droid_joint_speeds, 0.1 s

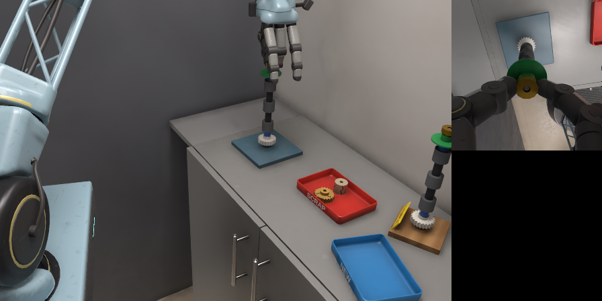R joints -74 53 -55 66 41 80 109, 620 603 1073, 1 0 -100, 9 -100 0, 20, tips 0 -22 175, 30 94 176, 0 20 178, -30 95 176. Torso joints 479. Camera 276 -498 1514, 17 83 -53, 98 -20 1

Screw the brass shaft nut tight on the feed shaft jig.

[0.00, 0.01, 0.00, -0.01, 0.00, 0.00, 0.00, 0.87, 0.000, 0.000, 0.000, 0.000, 0.000, 0.000, 0.000, 0.012, -0.009, 0.000, 0.000, 0.000, 0.000]
